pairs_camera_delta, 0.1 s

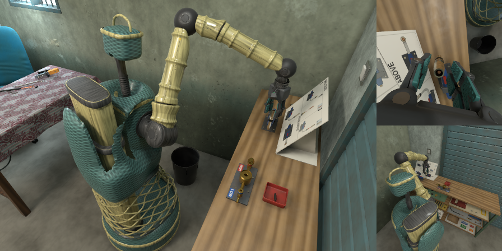R 424 -70 1166, 0 77 64, -57 -53 63, 46. Base. Camera 856, 0 -78 -63

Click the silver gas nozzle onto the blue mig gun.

position x=+0 y=-32 z=-27 rotation rx=+0.5 ry=+0.0 rz=+0.1 grip=+15
